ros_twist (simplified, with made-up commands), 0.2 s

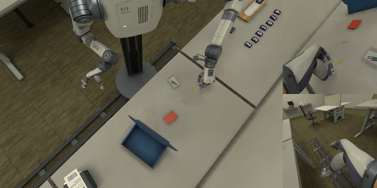R 290 -317 115, 64 -27 -72, -39 -92 0, 96, tips 15 -12 123, 21 106 124, 4 106 125, -13 107 122, -28 104 102. L 411 331 47, 0 -17 -99, -99 12 -2, 4, tips 17 -33 106, 18 -61 108, 7 -43 74, -10 -40 66, -21 -39 59. Base. Camera 712 -119 1013, -33 7 -94, 26 96 -2

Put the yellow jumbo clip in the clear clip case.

right_twist: {linear: {x: 0.000, y: 0.000, z: 0.000}, angular: {x: 0.00, y: 0.00, z: 0.00}}
right_gripper: {position: 0.096}
right_thumb: {thumb_x: 0.000, thumb_y: 0.000, thumb_z: 0.000}
right_index: {index_x: 0.000, index_y: 0.000, index_z: 0.000}
right_middle: {middle_x: 0.000, middle_y: 0.000, middle_z: 0.000}
right_ring: {ring_x: 0.000, ring_y: 0.000, ring_z: 0.000}
right_little: {little_x: 0.000, little_y: 0.000, little_z: 0.000}
left_twist: {linear: {x: 0.024, y: -0.068, z: -0.158}, angular: {x: 0.00, y: 0.00, z: -0.08}}
left_gripper: {position: 0.005}
left_thumb: {thumb_x: 0.000, thumb_y: 0.000, thumb_z: 0.000}
left_index: {index_x: 0.000, index_y: 0.000, index_z: 0.000}
left_middle: {middle_x: 0.000, middle_y: 0.000, middle_z: 0.000}
left_ring: {ring_x: 0.000, ring_y: 0.000, ring_z: 0.000}
left_little: {little_x: 0.000, little_y: 0.000, little_z: 0.000}
cmd_vel: {linear: {x: 0.000, y: 0.000}, angular: {z: 0.00}}
